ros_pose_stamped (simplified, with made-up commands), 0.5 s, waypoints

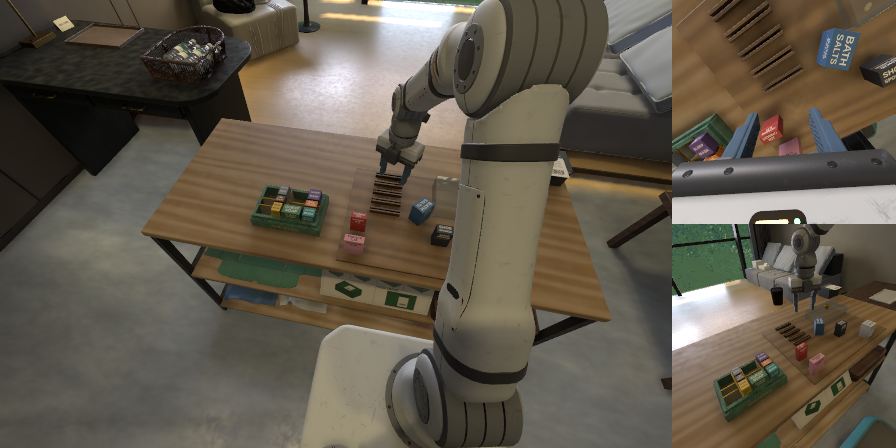R 585 112 193, 0 1 -100, -46 -89 -1, 56. Base. Camera -6 164 770, 56 11 -82, 19 -98 0
pose: {position: {x: 0.5854, y: 0.1123, z: 0.1927}, orientation: {x: -0.971, y: 0.238, z: -0.001, w: 0.003}}
gripper: {position: 0.0564}
base: {forward: 0.0000, left: 0.0000, turn_left: 0.000}

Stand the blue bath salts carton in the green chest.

pose: {position: {x: 0.5918, y: 0.0109, z: 0.1341}, orientation: {x: -0.942, y: 0.336, z: 0.001, w: -0.001}}
base: {forward: -0.0002, left: 0.0000, turn_left: 0.000}
